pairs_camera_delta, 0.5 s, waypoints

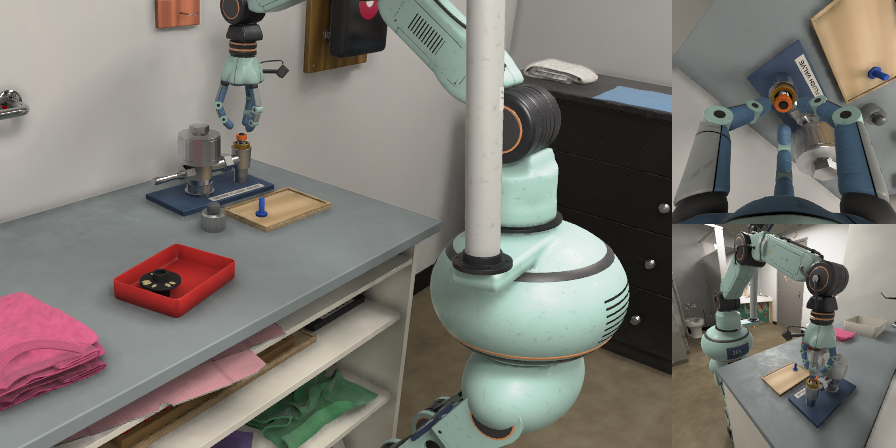R -210 -226 1657, -6 92 38, -25 36 -90, 35, tips 0 -26 147, 22 13 147, -22 13 147. Base. Camera 607, 7 -92 -39

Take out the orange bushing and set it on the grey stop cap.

position x=-2 y=+24 z=+10 rotation rx=+0.1 ry=-0.1 rz=+0.2 grip=-1 thumb thumb_x=+0 thumb_y=+0 thumb_z=+0 index index_x=+0 index_y=+0 index_z=+0 middle middle_x=+0 middle_y=+0 middle_z=+0 | base forward=+0 left=+0 turn_left=+0.0
